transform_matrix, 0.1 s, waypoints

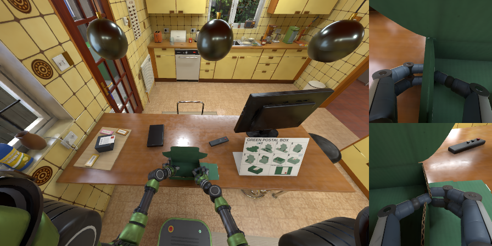R 489 -86 37, 87 1 -49, 2 -100 1, 0, tips 0 -7 129, 12 6 129, -12 8 130. L 501 133 15, 64 7 -76, 3 -100 -7, 8, tips 0 12 127, 12 -13 129, -12 -12 128. Base. Camera 109 6 928, 68 4 -74, 6 -100 0
right matrix: 0.486 0.016 0.874 0.489 0.015 -1.000 0.010 -0.086 0.874 0.009 -0.486 0.037; gripper: 0.000; thumb: 0.000 -0.007 0.129; index: 0.012 0.006 0.129; middle: -0.012 0.008 0.130
left matrix: 0.768 0.028 0.640 0.501 -0.025 -0.997 0.074 0.133 0.640 -0.073 -0.765 0.015; gripper: 0.008; thumb: 0.000 0.012 0.127; index: 0.012 -0.013 0.129; middle: -0.012 -0.012 0.128
base: 0.000 0.000 0.000

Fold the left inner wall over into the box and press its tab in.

right matrix: 0.486 0.017 0.874 0.490 0.014 -1.000 0.011 -0.086 0.874 0.007 -0.486 0.033; gripper: 0.001; thumb: 0.000 0.009 0.118; index: 0.012 -0.009 0.117; middle: -0.012 -0.006 0.121
left matrix: 0.696 0.027 0.717 0.501 -0.037 -0.997 0.073 0.133 0.717 -0.077 -0.693 0.003; gripper: 0.001; thumb: 0.000 0.002 0.120; index: 0.012 -0.003 0.124; middle: -0.012 -0.004 0.124
